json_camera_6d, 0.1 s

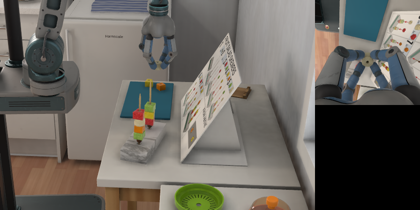R 1 -137 1674, -1 90 44, 82 27 -51, 26, tips 0 -22 157, 23 0 157, 0 22 158, -22 0 157. Base. Camera 810, 2 -90 -43
{"arm": {"position": [0.001, -0.137, 1.674], "rotation": [0.576, -0.355, 0.737, 0.818, 0.266, -0.511], "gripper": 0.026, "thumb": [0.000, -0.022, 0.157], "index": [0.023, 0.000, 0.157], "middle": [0.000, 0.022, 0.158], "ring": [-0.022, 0.000, 0.157]}, "base": [0.000, 0.000, 0.000]}

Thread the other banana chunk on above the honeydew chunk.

{"arm": {"position": [-0.003, -0.142, 1.620], "rotation": [0.561, -0.353, 0.748, 0.828, 0.255, -0.500], "gripper": 0.011, "thumb": [0.000, -0.019, 0.155], "index": [0.016, 0.000, 0.154], "middle": [0.000, 0.014, 0.154], "ring": [-0.014, 0.000, 0.154]}, "base": [0.000, 0.000, 0.000]}
